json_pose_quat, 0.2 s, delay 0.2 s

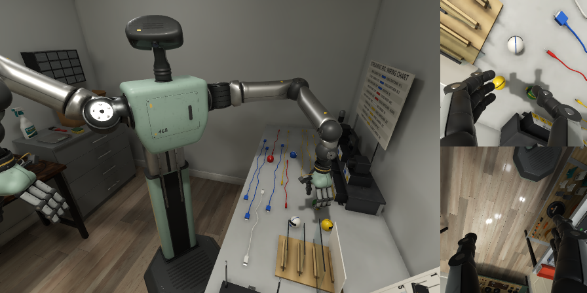R 270 -469 367, 0 0 -100, 42 91 0, 126, tips 0 -75 145, 23 74 147, 0 74 147, -23 74 147. L 495 440 145, -1 0 -100, -94 35 1, 64, tips 0 41 145, 23 -39 146, 0 -40 146, -23 -39 146. Base. Camera 873 -257 764, -76 46 -46, 53 85 -2
{"right": {"position": [0.270, -0.469, 0.367], "rotation": [0.003, -0.217, -0.976, -0.001], "gripper": 0.126, "thumb": [0.000, -0.075, 0.145], "index": [0.023, 0.074, 0.147], "middle": [0.000, 0.074, 0.147], "ring": [-0.023, 0.074, 0.147]}, "left": {"position": [0.495, 0.440, 0.145], "rotation": [0.002, 0.572, -0.820, -0.004], "gripper": 0.064, "thumb": [0.000, 0.041, 0.145], "index": [0.023, -0.039, 0.146], "middle": [0.000, -0.040, 0.146], "ring": [-0.023, -0.039, 0.146]}, "base": [0.000, 0.000, 0.000]}

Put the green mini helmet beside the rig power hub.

{"right": {"position": [0.269, -0.468, 0.367]}, "left": {"position": [0.457, 0.519, 0.120], "rotation": [0.004, 0.662, -0.749, -0.004], "thumb": [0.000, 0.042, 0.145]}}
